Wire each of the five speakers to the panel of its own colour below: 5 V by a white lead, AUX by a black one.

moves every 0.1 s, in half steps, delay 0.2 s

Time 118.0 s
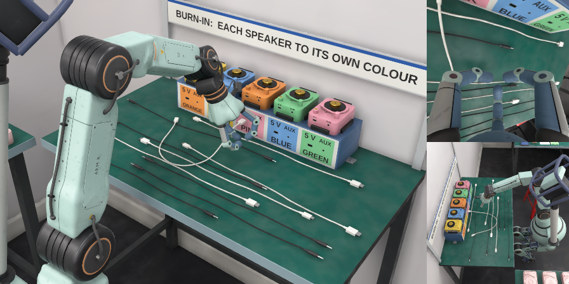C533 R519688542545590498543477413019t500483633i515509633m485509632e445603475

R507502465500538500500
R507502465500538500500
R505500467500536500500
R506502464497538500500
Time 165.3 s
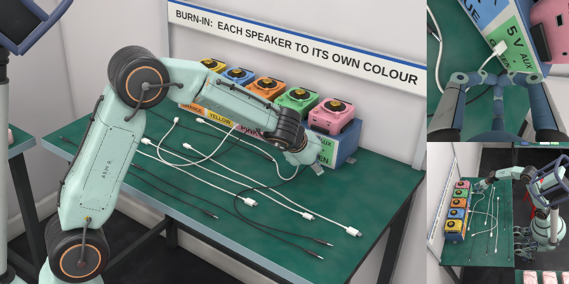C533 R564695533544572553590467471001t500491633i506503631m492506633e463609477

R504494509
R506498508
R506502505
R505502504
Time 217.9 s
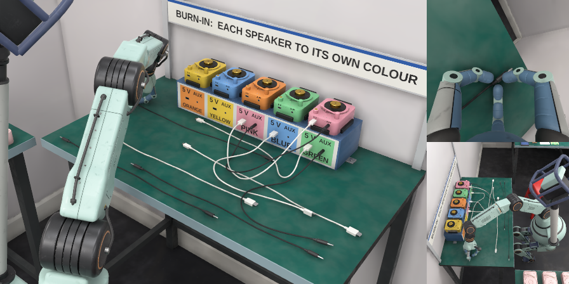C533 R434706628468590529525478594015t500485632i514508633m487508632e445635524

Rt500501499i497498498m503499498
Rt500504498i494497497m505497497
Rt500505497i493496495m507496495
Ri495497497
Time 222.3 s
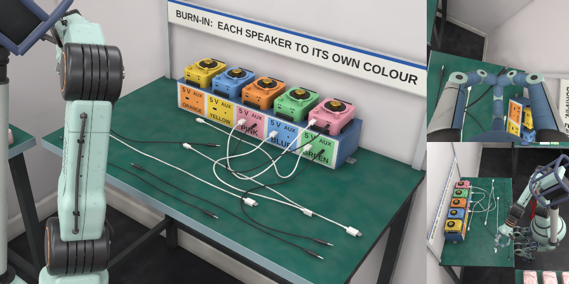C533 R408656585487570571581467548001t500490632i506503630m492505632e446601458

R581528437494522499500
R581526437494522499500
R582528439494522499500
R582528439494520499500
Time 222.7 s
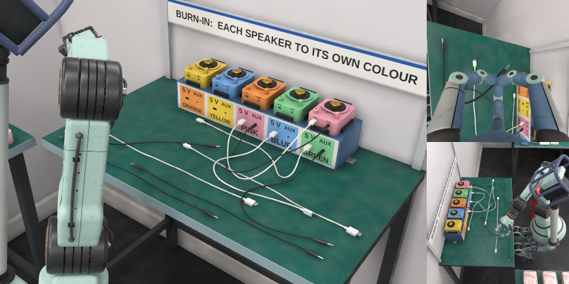C533 R426662571498572570588468535001t500490632i506503630m492505632e447601442

R581528437494520499500
R581526437494522499500
R583526441494522499500
R587526443494522499500
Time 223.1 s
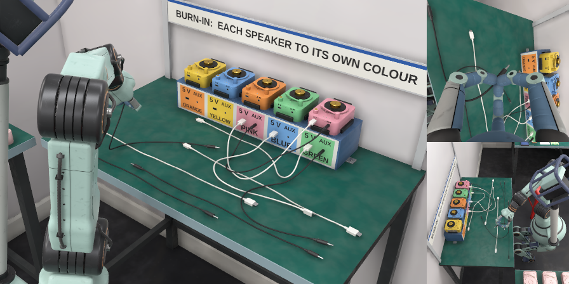C533 R444668557508574567593469522001t500490632i506503630m492505632e440602429

R588526451496522498500
R593526455496520498500
R598524462494520499500
R601522469496522501500
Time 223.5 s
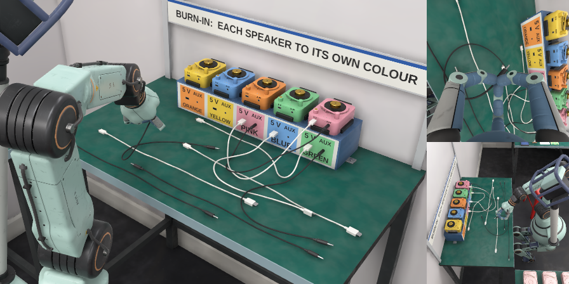C533 R463674545519576563595470508001t500490632i506503630m492505632e425602427

R604522480496520501500
R604520487496518501500
R609520493496518501500
R609518501497518500500
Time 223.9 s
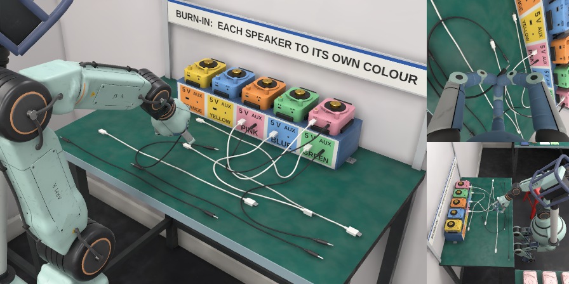C533 R485679539527578557596471495001t500490632i506503630m492505632e417600442

R607516509497518500500
R607514515497518500500
R605514516497516500500
R605516516497516500500
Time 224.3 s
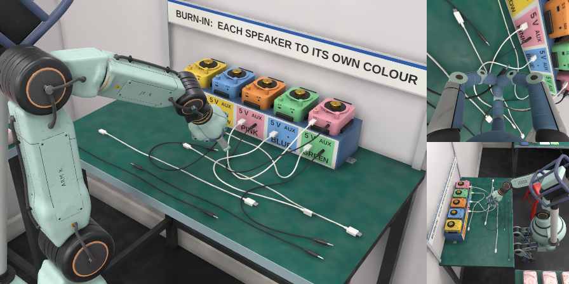C533 R509683539533580551594472484001t500490632i506503630m492505632e428599459

R603520517500516500500
R596524520502514499500
R569534527507508493500
R545542532511504487500
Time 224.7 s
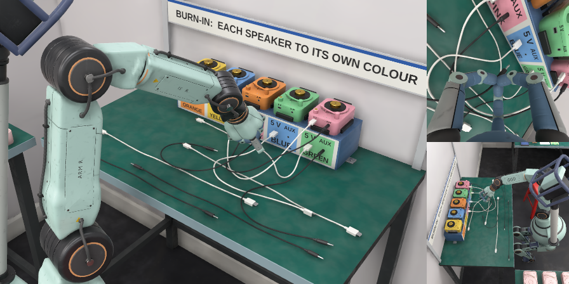C533 R532687542537580546592472473001t500490632i506503630m492505632e443602471

R527534530509502489500
R520520528505502494500
R510508517503500498500
hold
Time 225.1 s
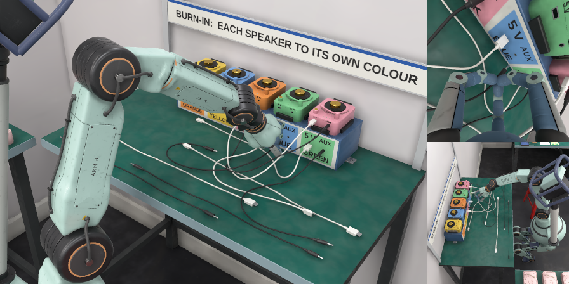C533 R542694548544575549589468469001t500490632i506503630m492505632e451605476

hold
hold
hold
hold
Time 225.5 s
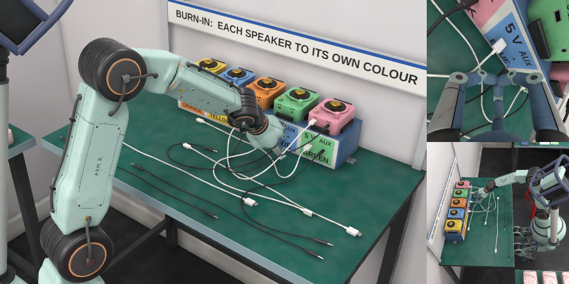C533 R543695549544574550589468468001t500490632i506503630m492505632e451605476

hold
hold
hold
hold
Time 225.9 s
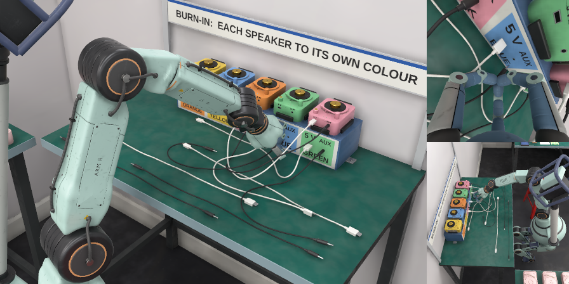C533 R543695549544574550589468468001t500490632i506503630m492505632e451605476

hold
hold
hold
hold
hold
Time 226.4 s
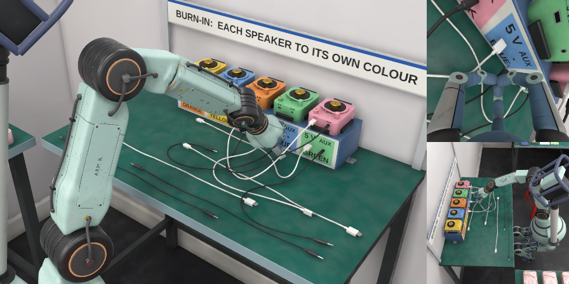C533 R543695549544574550589468468001t500490632i506503630m492505632e451605476

hold
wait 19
R505500506
R509498513
R509498513
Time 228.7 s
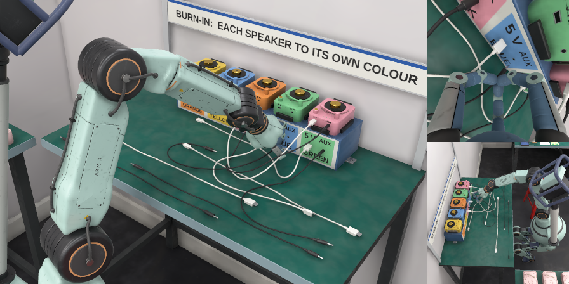C533 R543695550544574550589468468001t500490632i506503630m492505632e451605477

R507500510
R506500508
R505502506
R505502504
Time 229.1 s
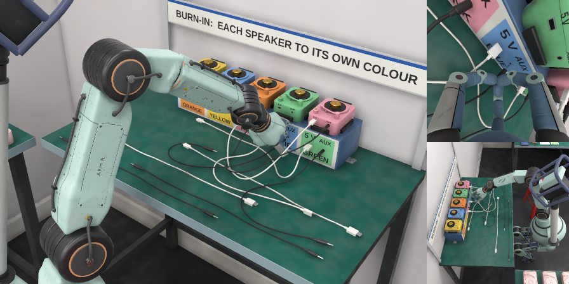C533 R545694552544574550589468468001t500490632i506503630m492505632e453606478

R505502504
R503500505
R503500505
hold
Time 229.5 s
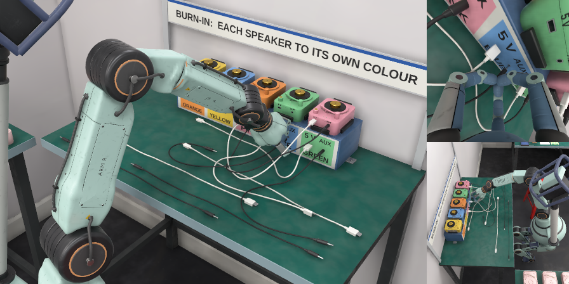C533 R546695553544574550589468468001t500490632i505503630m492505632e454607479

R502500503
hold
hold
hold
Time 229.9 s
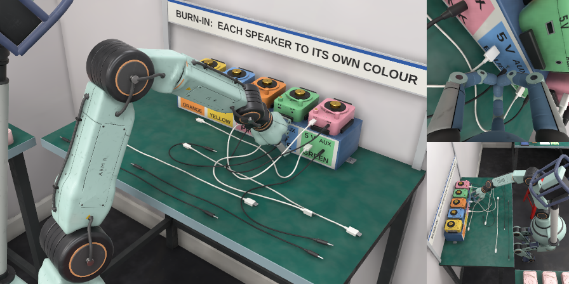C533 R546695553544574550589468468001t500490632i505503630m492505632e454607479

Rt500507496i494497496m509494493
R502500503t500511492i489494491m514491488
R505500506t500513490i487493488m516490485
R509500509m517490485
R511502512
R511502512
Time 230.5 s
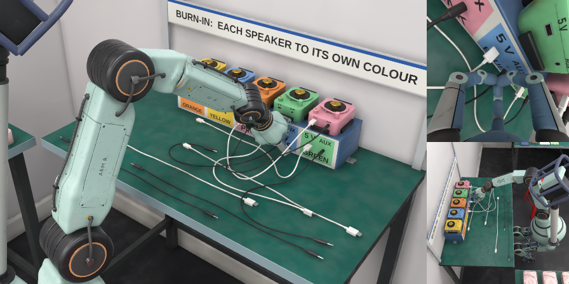C533 R546694554544574550589468469000t500491632i505503630m492505632e455607479

R512500513
R514500517
R516502518t500513491
R513502518
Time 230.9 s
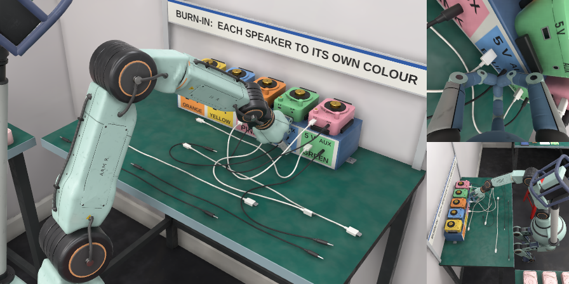C533 R548695556544575550590468469000t500491632i505503629m492505632e456608480

hold
R514502517
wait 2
R507502510t500511494i490494493m514492489
R502502503t500509495i493496495m512493491
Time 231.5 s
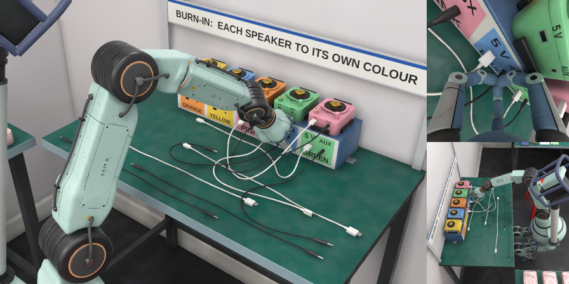C533 R548694556544575550590469469001t500490631i505503629m491505632e457608481

R499502498t500507496i494497496m510494493
R497502495t500506497i496497497m509495494
Ri496498498m507495495
Rt500505497i496498498
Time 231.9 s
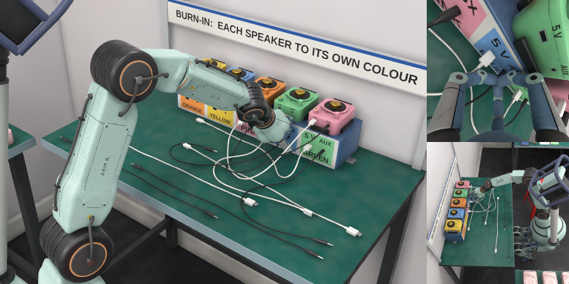C533 R547694555544574550589468468000t500491632i505503630m492505633e456608480

Rm506495495
Ri497498498
R498502497t500504497
R497502495t500502498i499499499m504496497
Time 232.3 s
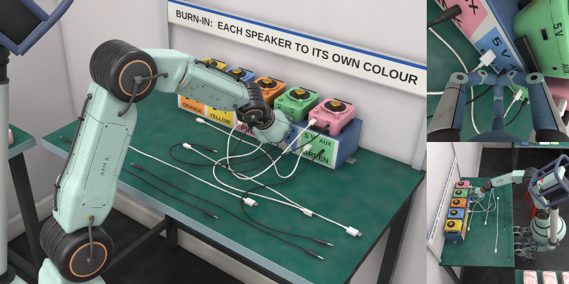C533 R547694555544574550589468468000t500491633i505503631m492506633e455607480

R494500492t500497499i504502500m498499498
R491492487t500493500i507504502m494502500
R487480485t500494500
R482470478494500505500t500494501i506504502m494503501
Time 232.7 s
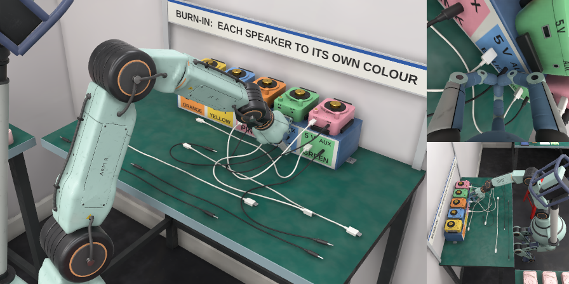C533 R546694554544574550589468468005t500489632i508505631m491505632e454607479

R477464472487498512500t500495500i506503500m495503500
R470470479484488512500t500492500i507504500m493504500
R465478493485478510500t500496500i505503500m496503500
R466490507489470505500t500487501i511507500m489507500
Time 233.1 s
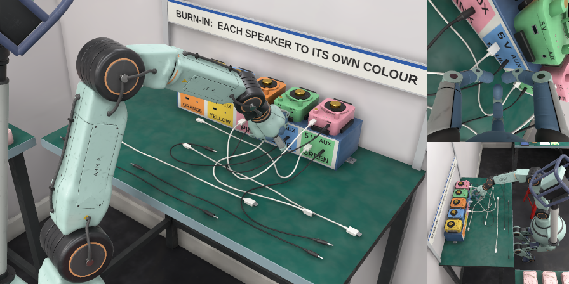C533 R541687549538580546592471474021t500481632i516509632m484509632e449604475

R467498516492464503500t500496500i504503500m496502500
R467502519494464502500t500489502i513507506m487507506
R468502521496464501500t500497502i503502500m497501500
R468502521496464501500t500493505i512507510m488507510
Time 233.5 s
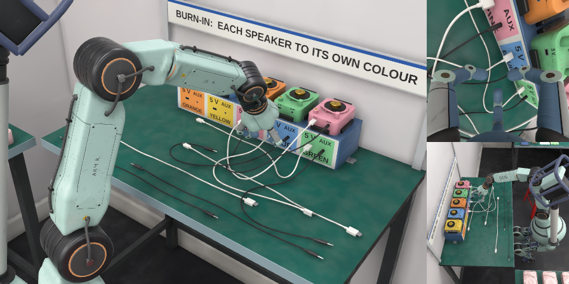C533 R533686551524585547596473500040t500472633i524514634m476514634e449604475

R468502521496464501500t500493506i507504506m493504506
R468502521496464501500t500483511i517509511m483510511
R468500521496464501500t500491506i503501503m497502503
R468502521496464501500t500489505i510506504m490506504
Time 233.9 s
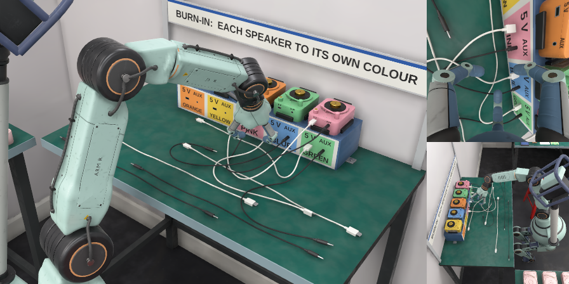C533 R525687556511587549593473527065t500461641i536521643m464521643e451605477

R468502518494464499500t500500502i498499501m502499501
R468502518494464499500t500489501i509505501m491505501
R468500521492464499500t500483500i513508500m487508500
R468500521492466499500t500472500i524514500m476514500
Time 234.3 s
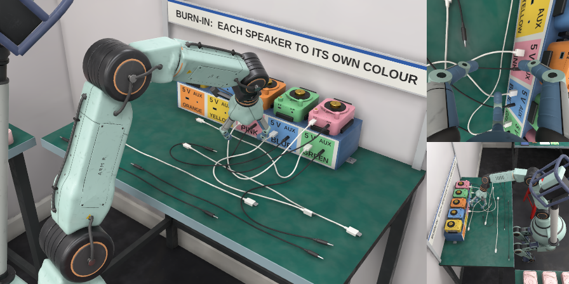C533 R518687560498589546581475552080t500452647i542524646m458524647e453607479

R468500518493466497500t500484502i509506501m491505501
R468500518492464496500t500491500i509505500m491505500
R467500519492464496500t500490499i511506499m489506499
R468500518491464494500t500490499
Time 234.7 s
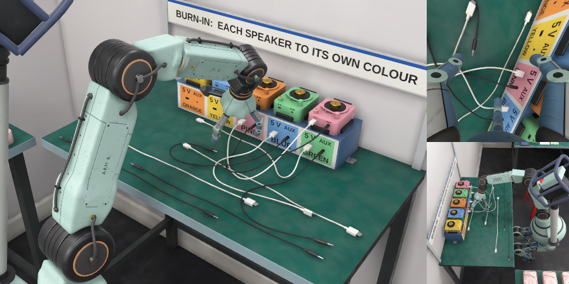C533 R511687564489592539564477573122t500429648i559534647m441534647e455608483

R470500517491466494500m491505499
R468500518491466494500t500497500i503502500
R468500518490466493500
R468498518490466493500
